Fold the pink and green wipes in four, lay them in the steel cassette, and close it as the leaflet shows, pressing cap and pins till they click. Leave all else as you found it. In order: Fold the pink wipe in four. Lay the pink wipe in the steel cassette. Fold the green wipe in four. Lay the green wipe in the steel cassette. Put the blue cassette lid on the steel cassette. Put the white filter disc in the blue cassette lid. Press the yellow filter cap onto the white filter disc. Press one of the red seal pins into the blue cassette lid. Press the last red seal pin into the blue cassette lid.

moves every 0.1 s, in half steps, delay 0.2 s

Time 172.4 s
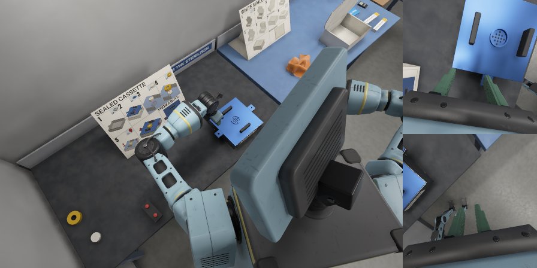C565 R623736383500600500598500519022e686654348 L520747387520597516567498426059e460695324

L412502405492500508500
L412500405492500508500
L413502406491502505500
L413502406491502505500
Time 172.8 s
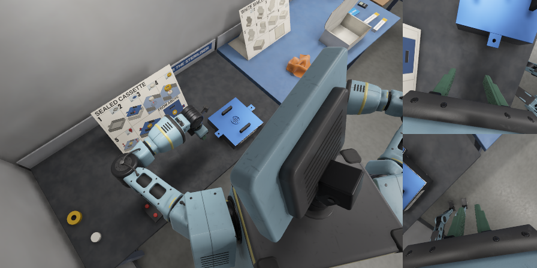C565 R623735383500600500598500519022e687654348 L501747368515598512567499426059e443691307

L415502407493500506500
L415500408495500507500
L413500408492500508500
L413500408492500508500
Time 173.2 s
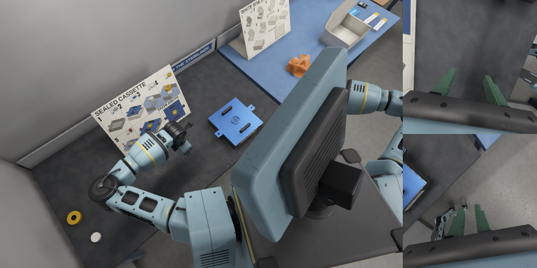C565 R623735383500600500598500519022e687654348 L481747345510599507567499425059e429683281

L415500407493500506500
L415500407493502506500
L415500408493502506500
L415500408493500506500
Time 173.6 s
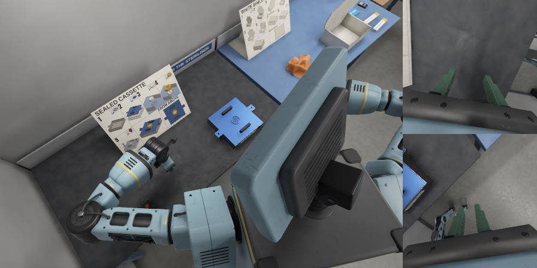C565 R623735383500600500598500519022e687654348 L464747328505600503567499425059e425675264

L413500406492500508500e516438414
L413500406492500508500e522442416
L415500408495500507500e528448423
L415500408495500507500
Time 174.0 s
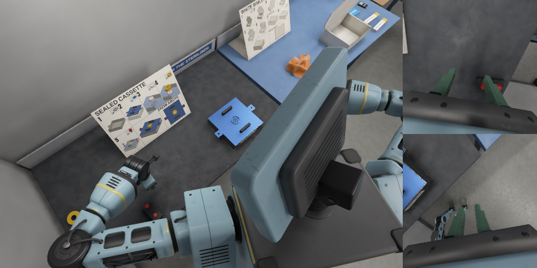C565 R623735383500600500598500519022e686654348 L446747308500600498566499425059e427661244

L415500407493500506500
L415500407493500506500
L415498408494502508500
L415498408492502508500e526472463
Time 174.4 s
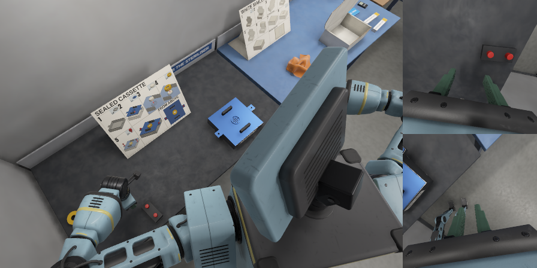C565 R623735383500600500598500519022e687654348 L427747288496600495566499425059e433650229

L415500408492500508500e524482469
L415502408492500508500e518486477
L419514413494500508500e509494489
L430540423495500507500e495510502
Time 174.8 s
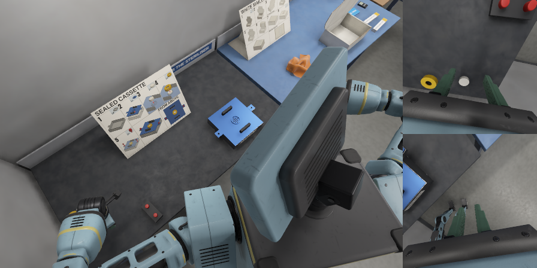C565 R623736383500600500598500519022e687654348 L409747268490599490565499424059e439643221

L445562438495500507500e482526517
L466560462496502505500
L482544482
L494522493
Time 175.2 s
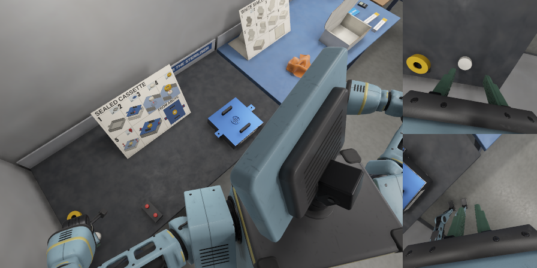C565 R623736383500600500598500519022e687655348 L395756253485598486565499424059e438645221

L501506498499500502500
hold
hold
L493522512
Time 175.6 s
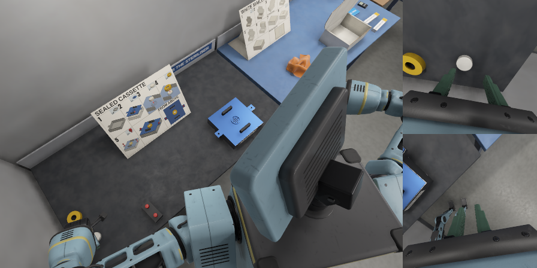C565 R623735383500600500598500519022e687654348 L393760251484598486565499424059e436648224

L486544522
L489552521
L493546512
L498526504
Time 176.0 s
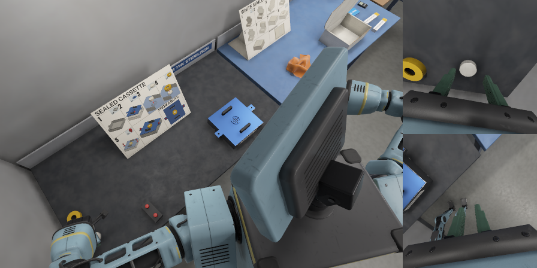C565 R623736383500600500598500519022e687654348 L392766254484598486565499424059e433651227

L500508500
hold
hold
L499500502500500500494
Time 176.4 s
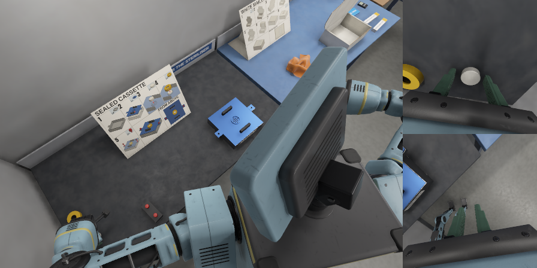C565 R623735383500600500598500519022e687654348 L391771255484598486565500424059e431655231

hold
L500500500502500501494
hold
L500500500500500500494
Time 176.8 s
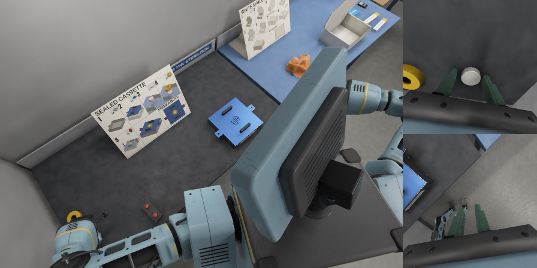C565 R623735383500600500598500519022e687654348 L391771255484598486565500424048e431655232

hold
L500500500500500500494
hold
L500500500500500500494
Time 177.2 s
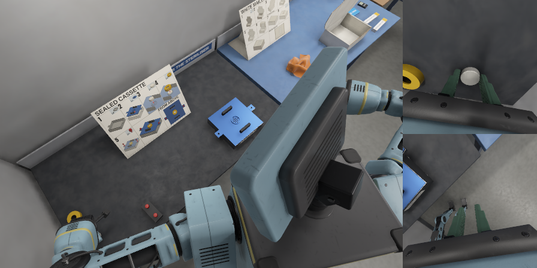C565 R623735383500600500598500519022e687654348 L391771255484598486565500424038e431655231

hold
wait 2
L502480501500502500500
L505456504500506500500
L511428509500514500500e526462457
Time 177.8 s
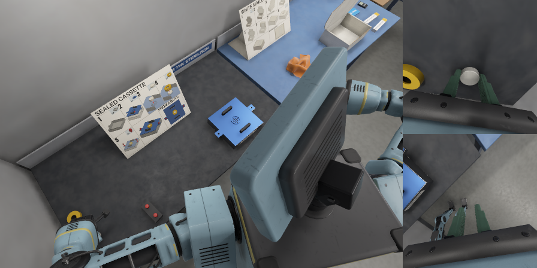C565 R623735383500600500598500519022e687654348 L391771255484598486565500424037e431655231

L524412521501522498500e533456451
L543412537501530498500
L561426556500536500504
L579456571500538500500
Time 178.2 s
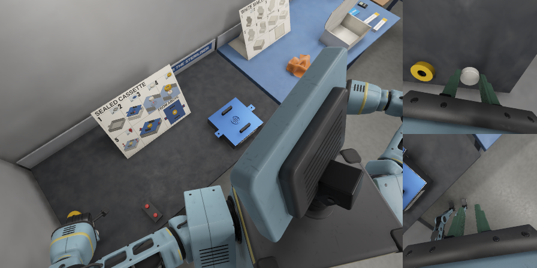C565 R623735383500600500598500519022e686654348 L395755259482598489555500416039e438645222

L590484581501536498504e496500509
L595500585501536498500e483516519
L595502585500534500500e478524528
L595500585500534500500e472532536
